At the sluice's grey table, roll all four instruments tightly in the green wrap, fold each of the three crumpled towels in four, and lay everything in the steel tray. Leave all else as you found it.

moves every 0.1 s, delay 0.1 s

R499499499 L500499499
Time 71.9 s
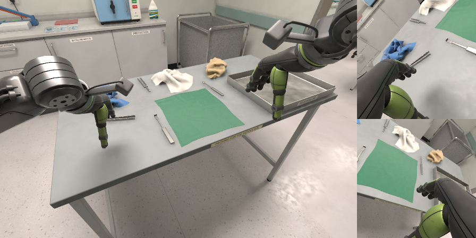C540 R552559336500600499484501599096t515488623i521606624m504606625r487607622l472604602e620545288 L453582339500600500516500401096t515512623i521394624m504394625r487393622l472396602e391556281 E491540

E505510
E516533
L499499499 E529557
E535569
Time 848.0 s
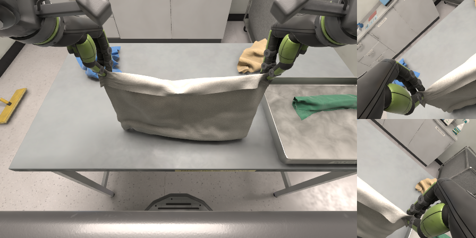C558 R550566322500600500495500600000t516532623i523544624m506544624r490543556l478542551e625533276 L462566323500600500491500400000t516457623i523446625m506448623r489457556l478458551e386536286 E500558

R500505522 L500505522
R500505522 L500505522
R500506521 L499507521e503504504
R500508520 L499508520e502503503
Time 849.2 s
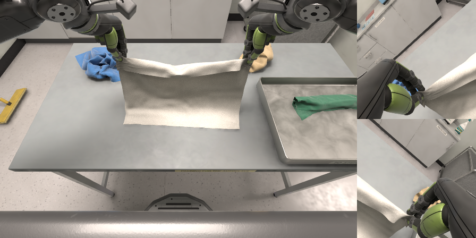C558 R550580349500600500494500600000t516532623i523544624m506544624r490543556l478542551e619539286 L462580350500600500491500400000t516457623i523446625m506448623r489457556l478458551e391544293 E500558

R500515516 L500515516
R500515516 L499515516
R501515516 L499515516
R500515516 L500514516
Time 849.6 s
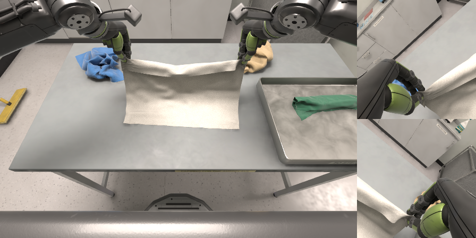C558 R550587357500600500495500600000t516532623i523544624m506544624r490543556l478542551e617542289 L462587358500600500491500400000t516457623i523446625m506448623r489457556l478458551e393548295 E500558

R500513514 L501513514
R500511512 L500511511
R500507507 L500508507
R500504504 L500504504
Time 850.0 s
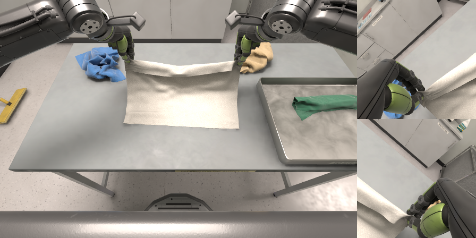C558 R550593363500600500495500600000t516532623i523544624m506544624r490543556l478542551e615545292 L462593364500600500491500400000t516457623i523446625m506448623r489457556l478458551e395551297 E500558

L500501501
hold
hold
hold
hold
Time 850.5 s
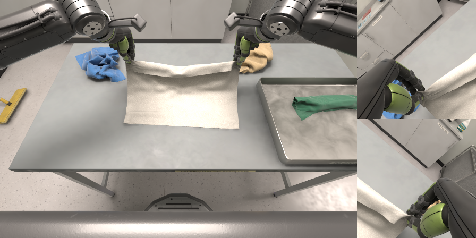C558 R550594364500600500495500600000t516532623i523544624m506544624r490543556l478542551e614545293 L462594365500600500491500400000t516457623i523446625m506448623r489457556l478458551e396552298 E500558

R500500497 L499500499
R499502495500501500500 L499502498
R498505491500502500500 L499504496
R497507487500502500500 L498506494500501500500
R498508484499502499500 L498508492
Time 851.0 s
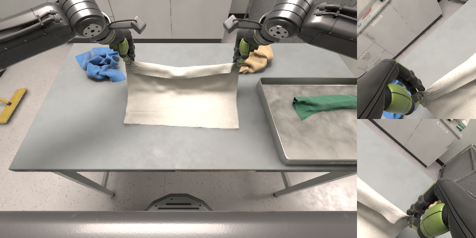C558 R550595362499600500496500600000t516532623i523544624m506544624r490543556l478542551e615546292 L462595364500600500491500400000t516457623i523446625m506448623r489457556l478458551e395552297 E500558

R497508482499502500500 L498508490499501500500e494500495
R498507481498502500500e504499496 L498507487498501500500
R499506479497501500500 L499505483497500500500
R499504479497501500500 L500505481497500500500
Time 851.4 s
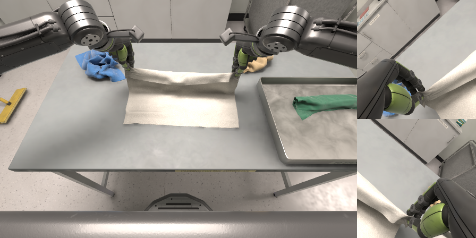C558 R549599355500600499499501600000t516532623i523544624m506544624r490543556l478542551e616546291 L461598360500600499489499401000t516457623i523446625m506448623r489457556l478458551e393552295 E500558

R499506479496500500500 L499505480496500500500
R499505480496500500500 L499505479496500500500
R500505480496500500500 L500505479496500500500
R500507480495500500500 L500507480496500500500
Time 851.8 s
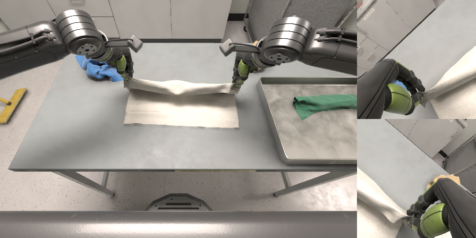C558 R548601346500600494500506600000t516532623i523544624m506544624r490543556l478542551e618547289 L461601352500600493489493401000t516457622i523446625m506448623r489457556l478458551e391553293 E500558

R500508480495500500500 L500507480495500500500
R500508481495500500500 L500508481495500500500
R500509481495500500500 L500509481495500500500
R500510482495500500500 L500510482495500500500
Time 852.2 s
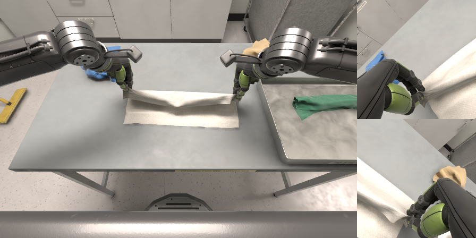C558 R549605337500599487500513599000t516533623i523544624m506544624r490543556l478542551e620548287 L461604343500599487489487401000t516457622i523446625m506448623r489457556l478458551e389554291 E500558

R500511483495500500500 L500510483495500500500m499509495
R500510485495500500500e500501500 L500510485495500500500
R499509487496500500500 L500509487495500500500
R499506491497500500500 L500506491
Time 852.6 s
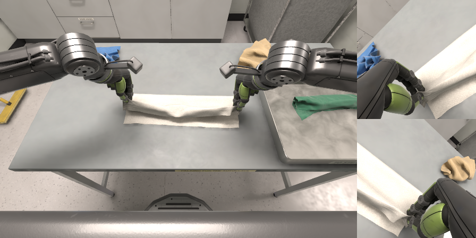C558 R549610330500598479500521598000t516533623i523544624m506544624r490543556l478542551e620550286 L461609336500598479490479403000t516457622i523446625m506448623r489457556l478458551e388556290 E500558

R500504494 L500504494498500500500
R500501497499500500500
hold
hold
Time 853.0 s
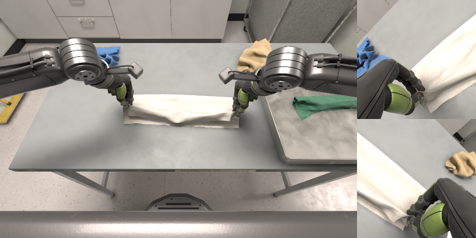C558 R549612327500597476500524597000t516533623i523544624m506544624r490543556l478542551e621550286 L461612333500597476490476404000t516457622i523446625m506448623r489457556l478458551e388557289 E500558

hold
R500500499 L500500499
R500501499499500500500 L500502499499500500500
R500503499498500500500 L500504499498500500500
R500505500497500500500 L500505499497500500500
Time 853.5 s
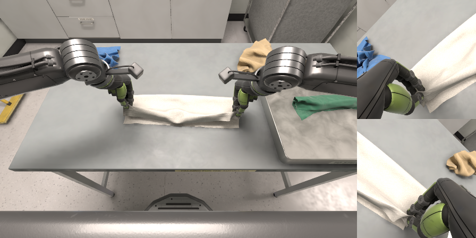C558 R549612327500597475500525597000t516533623i523544624m506544624r490543556l478542551e620551286 L461612333500597475490475404000t516457622i523446625m506448623r489457556l478458551e388557290 E500558

R500507499497500500500 L500506499497500500500
R500508499497500500500 L500507500497500500500
R500508500497500500500 L500508500497500500500e503500503
R500508501497500500500 L500508501497500500500
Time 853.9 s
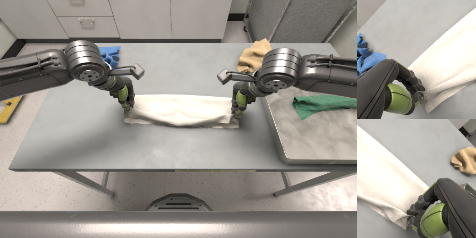C558 R549616327500595470500530595000t516533623i523545624m506544624r490543556l478542551e620552287 L461616333500595470490470405000t516457622i523446625m506448623r489457556l478458551e389558290 E500558

R500507502497500500500 L500507502497500500500
R500507503498500500500 L499507502
R500506502499500500500 L500506502499500500500
R500505502 L500505502
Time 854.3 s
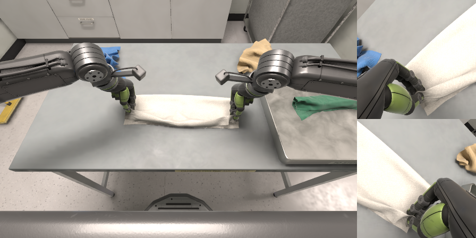C558 R548620328500594466500534594000t516533623i523545624m506544624r490543556l478542551e618553288 L461619334500594466490466406000t516457622i523446625m506448623r489457556l478458551e390559291 E500558

R500503502 L500503502
R500502501 L500501501
L500500500
hold
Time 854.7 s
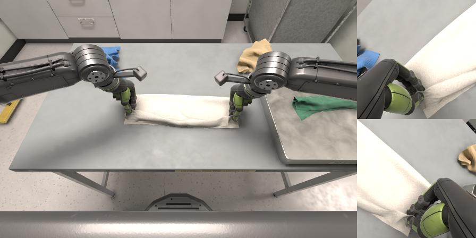C558 R548621329500594466500534594000t516533623i523545624m506544624r490543556l478542551e618554289 L461621335500594466489466407000t516457622i523446625m506448623r489457556l478458551e391560292 E500558

hold
Ri496490495 Lt503478490
Rt501515494i499500499m500501498r500499502l500499501 Lt501489495i499504497m500501498r500501502l500501501
Rt500496500i502518503m501519502r500499503l501498506 Lt500511501i500488501m500485502r500502506l501502505
Rt499483501i502529502m500529502r500498508l501498505 Lt499527502i500481501m500478502r500502509l501502506
Rt499478502i501528501m500533502r500498507 Lt499531503i500477501m500475502l501502507
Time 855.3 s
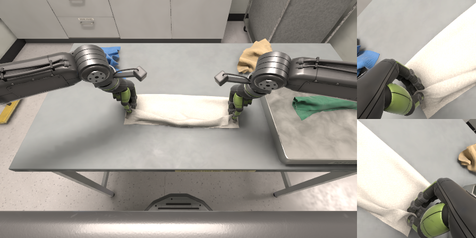C558 R548621329500594466500534594005t516534622i524554626m507554624r490542559l478540554e618554289 L461621335500594466489466406005t516460622i523440625m506440624r490459559l478460554e391560292 E500558

Rt499484501i499519499m499520500l500500502 Lt500521501m500485500
Ri499509499r500499503l500500502 Lt500508500r500500502
Rm500502500r500500502 Ll500500501
Rl500500502 Lm501498501
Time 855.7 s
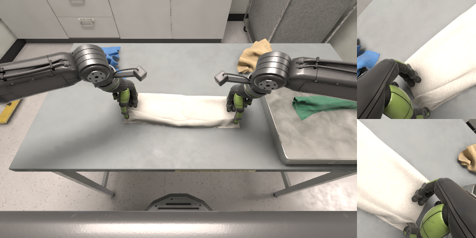C558 R548621329500594466500534594049t515514624i524578625m506579625r490540565l478539557e618554289 L461621335500594466490466406049t515486625i523422626m506421625r490460565l479461559e391560292 E500558

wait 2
Rm500501500l501500501
hold
Lm500498501
R500499499 Li501498500
hold
R500498499 L500499499i501498499m500497500
R500497499 L500498499
R500497499 L500497499
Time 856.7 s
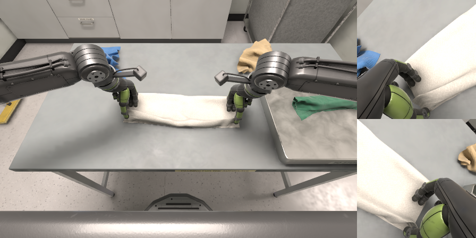C558 R548621329500594466500534594050t515514624i524579625m506579625r490540566l479539559e618554289 L461621335500594466490466406051t515486625i524420625m507421625r490460566l478461559e391560292 E500558

R500496499 L500497499i499501500
R500495499 L500496499m499500500
R500494499 L500494499m500502500
R500492499 L500492499i500501501m500502500
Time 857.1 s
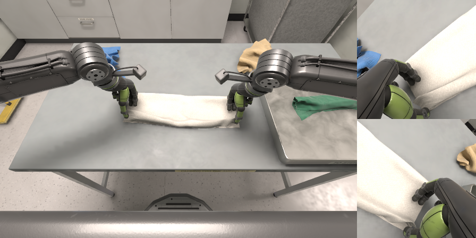C558 R549620329500594466500534594051t515514624i524579625m506580625r490540566l479539559e618554289 L461620335500594466490466406052t515486625i524420625m506419625r490460566l478461559e391560292 E500558

R500489499 L500489499
R500486499 L500486499
R499483499 L500483499
R499482499e500490501 L500482499
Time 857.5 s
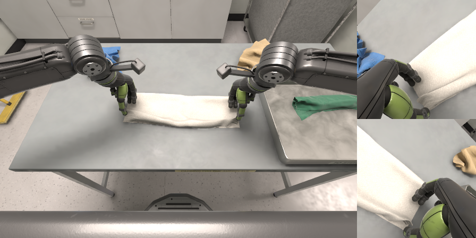C558 R549615329500594466501534594051t515514624i524579625m506580625r490540566l479539559e618552288 L461615335500594466490466406050t515486625i524421626m506420625r490460566l478461559e390558292 E500558

R500482499e500489501 L500482499e500496501
R500483499 L500483499e500492501
R500489499 L500489499e500492501
hold
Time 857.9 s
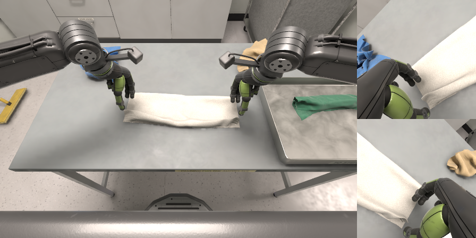C558 R549608329500594466500534594051t515514624i524579625m506580625r490540566l479539559e619548288 L461608335500594466490466406050t515486625i524421626m506420625r490460566l478461559e390555292 E500558

hold
hold
R497499501500498500500t500499500i500501500 L500499499500502500500t500501500i500499500m500499500
R494498502501496501500 L500499498501504500500
R489497505503493501500 L500499497503506499500
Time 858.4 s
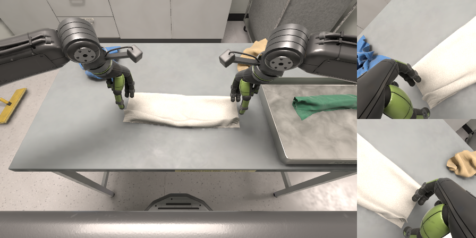C558 R548607329500594466499534594051t515514624i524579625m506580625r490540566l479539559e618547289 L461607335500594466488466407050t515486625i524421626m506420625r490460566l478461559e390554292 E500558

R484497508504490502500 L500500496504508498500
R480496511505487502500 L500500496505511498500
R477496512506485502500 L501499495506513498500
R476496512506485503500 L501499495506514497500
